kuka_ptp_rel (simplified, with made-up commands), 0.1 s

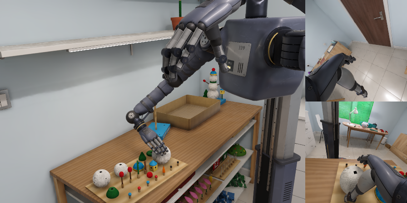R joints 21 49 -48 59 107 -88 -102, 303 -354 852, -44 10 -89, -10 98 16, 96, tips 15 -18 120, 21 112 121, 4 112 122, -13 113 119, -28 110 98. L joints 90 72 -50 114 82 -98 37, 471 351 1398, 0 0 -100, -100 0 0, 96, tips 15 12 123, 21 -106 124, 4 -106 125, -13 -107 122, -28 -104 102. Torso joints 893. Camera 694 764 1489, -29 -91 -30, -95 32 -5

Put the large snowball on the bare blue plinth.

R: PTP_REL {A1 0.29, A2 -1.49, A3 -0.23, A4 -2.83, A5 -0.61, A6 0.07, A7 -1.66}
R: SET_thumb({thumb_x 0.0, thumb_y 2.0, thumb_z 1.0})
R: SET_middle({middle_x 0.0, middle_y -1.0, middle_z 1.0})
R: SET_ring({ring_x 0.0, ring_y -1.0, ring_z 0.0})
